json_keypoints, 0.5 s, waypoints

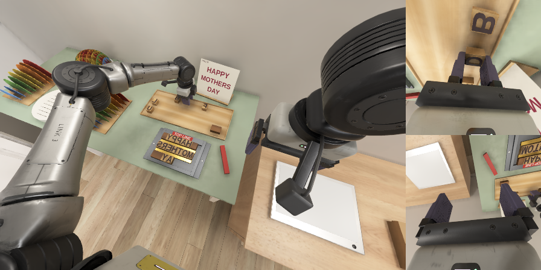R 360 -80 319, 0 0 -100, 0 100 0, 94. L 649 269 41, 0 0 -100, 100 3 0, 31. Camera 220 23 568, 44 17 -88, 36 -93 0
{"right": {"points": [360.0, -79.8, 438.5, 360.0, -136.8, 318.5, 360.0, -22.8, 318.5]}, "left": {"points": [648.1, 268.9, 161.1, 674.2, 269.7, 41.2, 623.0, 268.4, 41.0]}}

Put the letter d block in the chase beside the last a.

{"right": {"points": [360.3, -79.4, 438.3, 360.3, -136.3, 318.3, 360.3, -22.3, 318.3]}, "left": {"points": [564.4, 244.5, 196.5, 587.5, 245.3, 76.6, 542.3, 244.2, 76.4]}}
